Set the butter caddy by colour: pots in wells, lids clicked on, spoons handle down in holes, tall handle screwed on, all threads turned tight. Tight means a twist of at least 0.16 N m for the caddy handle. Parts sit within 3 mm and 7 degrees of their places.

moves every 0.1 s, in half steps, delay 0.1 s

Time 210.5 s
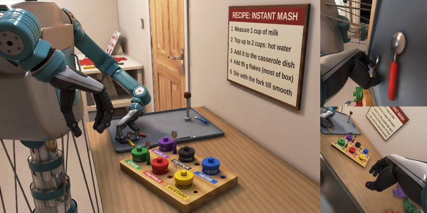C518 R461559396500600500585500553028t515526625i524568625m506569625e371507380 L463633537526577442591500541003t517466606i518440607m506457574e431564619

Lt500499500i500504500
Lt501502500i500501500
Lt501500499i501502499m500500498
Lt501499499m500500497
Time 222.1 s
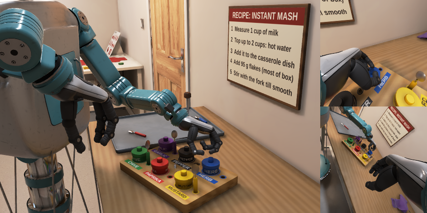C518 R466559379500600501568499573028t515526625i524568625m506569625e381513349 L533612470511582444402501482003t518467606i518440607m507456573e457577551

L519502626530494506500t500500501i500501501m500500502
L508504625531494509500t500501500i500501500m500500501
L495508625531494509500t500498499i500503499m500500499
L486512625529492508500t500496500i501503500m500500501e491476572
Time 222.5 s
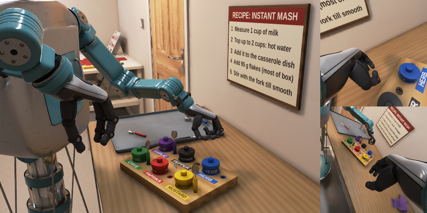C518 R466559379500600501568499573028t515526625i524568625m506569625e381513349 L537613497508593465403500478003t518467606i518441608m506457574e458573565

L474516622529492508500t500499500i500501500m500499500
L467520618531494509500t500500501i500501501m500500501
L459530612529494510500t500497500i500504500
L457540599527494509500
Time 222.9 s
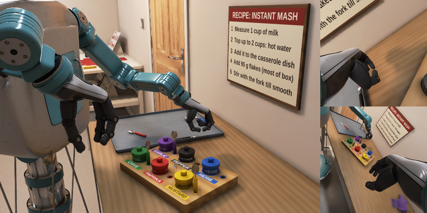C518 R466559379500600501568499573028t515526625i524568625m506569625e381513349 L531617524504599486404501473000t518464606i519443608m506457574e453569579

L468546569521496506500t500496500i501505500
L482546536513498505500t500497500
L492532512507498504500t500497500i500503500
Lt500496500
